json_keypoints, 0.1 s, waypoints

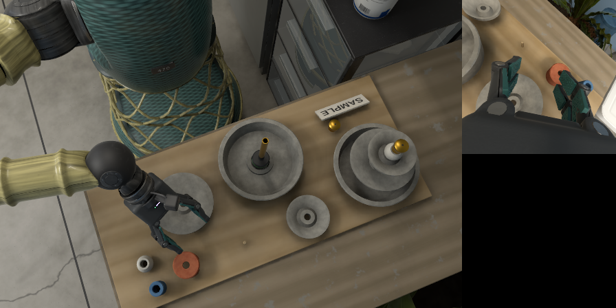R 600 -64 908, 56 34 -76, 51 -86 -1, 73. Camera 707 4 1800, -25 8 -97, 33 94 0
{"arm": {"points": [532.8, -104.6, 998.9, 576.2, -24.1, 908.4, 623.5, -103.8, 907.8]}}

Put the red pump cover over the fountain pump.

{"arm": {"points": [554.7, -127.3, 974.0, 617.7, -46.1, 896.4, 657.3, -130.9, 896.3]}}
